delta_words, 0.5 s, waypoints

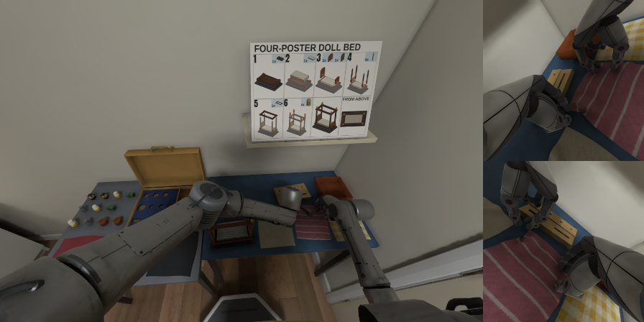R 397 767 396, -1 100 -4, -18 4 98, 22, tips 15 31 134, 25 70 136, 7 70 135, -11 43 71. L 252 755 423, -4 100 -1, -52 -3 -85, 7, tips 17 -39 134, 25 -62 135, 7 -62 135, -11 -43 72. Base. Head -4 45. Camera 784, 0 71 71, 100 0 0

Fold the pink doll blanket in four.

R down 2 near 1 tipaway 0 open 1t500499500i501500500m500501501r500500500 L right 9 up 14 near 45 tipnear 1 ccw 13 tipright 4 open 13t499507500i501494500m500493500r500500501 B500500500
